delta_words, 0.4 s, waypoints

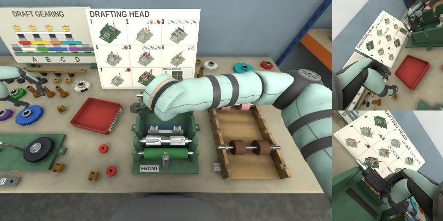R -2 352 301, 4 97 22, 1 -22 97, 19, tips 13 23 104, 17 54 105, 3 55 105. L -345 267 220, 0 100 0, -43 0 -90, 30, tips 12 -18 104, 17 -61 105, 3 -61 105. Base. Head 0 42. Camera 459, 0 83 56, 100 0 0

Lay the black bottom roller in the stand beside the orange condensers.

R down 23 near 1 tipaway 0 close 15t502522493i500488496m500493497 L right 0 tipnear 1 open 1t500500500i500501500m500501500 B500500500 E497495
